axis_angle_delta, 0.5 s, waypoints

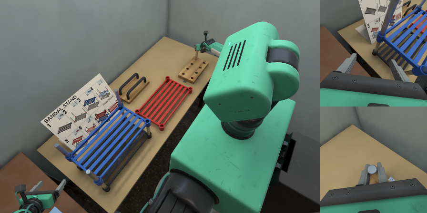R 544 -900 139, 60 -47 -65, -61 -79 0, 19. L 573 404 233, 46 -60 -65, -78 -62 1, 90. Base. Camera 83 291 1074, 33 -47 -82, -82 -57 0

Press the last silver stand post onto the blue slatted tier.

right position: -0.1 1.3 18.1; rotation: 0.01 -0.02 1.00 2.0; gripper: 0.0
left position: 0.0 0.0 0.0; rotation: -0.96 -0.27 0.03 0.1
base: 0.0 0.0 0.0
